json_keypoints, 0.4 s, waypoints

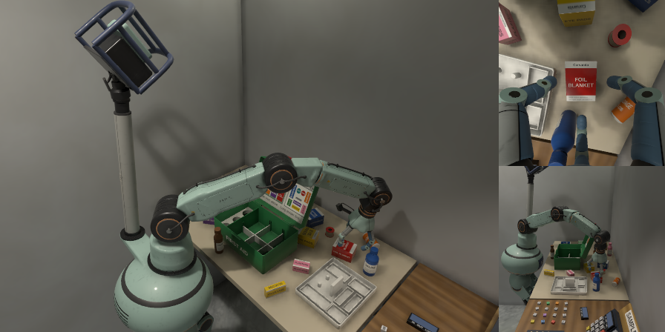R 516 -344 85, -6 21 -98, 96 -24 -11, 86, tips 0 -51 147, 44 25 146, -44 26 147. Base. Camera -363 -782 962, 56 65 -51, 75 -66 -1
{"arm": {"points": [523.1, -369.3, 202.6, 465.2, -331.7, 91.1, 567.3, -357.0, 79.7], "thumb": [0.0, -50.9, 146.9], "index": [44.0, 25.4, 146.5], "middle": [-44.2, 25.5, 147.0]}, "base": [0.0, 0.0, 0.000]}

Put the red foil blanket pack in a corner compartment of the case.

{"arm": {"points": [519.4, -359.6, 164.4, 465.5, -323.9, 52.2, 559.4, -347.2, 41.9], "thumb": [0.0, -48.4, 145.9], "index": [42.2, 23.9, 146.5], "middle": [-41.7, 24.1, 146.0]}}
